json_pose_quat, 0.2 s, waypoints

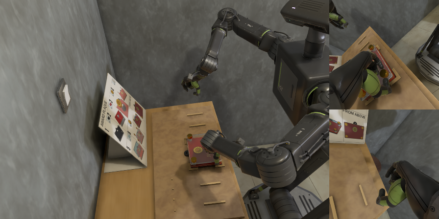R 442 -302 129, 0 0 -100, 64 -77 1, 21, tips 17 22 106, 17 72 108, 7 43 74, -10 41 65, -21 39 60. L 388 74 46, -2 0 -100, 17 99 -1, 17, tips 17 -25 106, 17 -69 108, 7 -44 74, -10 -40 66, -22 -39 60. Base. Camera 550 970 992, 2 -80 -59, -99 6 -11
{"right": {"position": [0.442, -0.302, 0.129], "rotation": [0.003, 0.941, 0.339, 0.001], "gripper": 0.021, "thumb": [0.017, 0.022, 0.106], "index": [0.017, 0.072, 0.108], "middle": [0.007, 0.043, 0.074], "ring": [-0.010, 0.041, 0.065], "little": [-0.021, 0.039, 0.060]}, "left": {"position": [0.388, 0.074, 0.046], "rotation": [0.009, -0.084, -0.996, 0.003], "gripper": 0.017, "thumb": [0.017, -0.025, 0.106], "index": [0.017, -0.069, 0.108], "middle": [0.007, -0.044, 0.074], "ring": [-0.010, -0.040, 0.066], "little": [-0.022, -0.039, 0.060]}, "base": [0.000, 0.000, 0.000]}

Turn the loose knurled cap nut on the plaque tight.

{"right": {"index": [0.016, 0.072, 0.108], "middle": [0.007, 0.044, 0.073], "ring": [-0.010, 0.041, 0.066]}, "left": {"position": [0.388, 0.074, 0.047], "rotation": [0.007, -0.087, -0.996, 0.002], "gripper": 0.010, "thumb": [0.017, -0.030, 0.106], "index": [0.017, -0.064, 0.107], "ring": [-0.010, -0.040, 0.065]}}
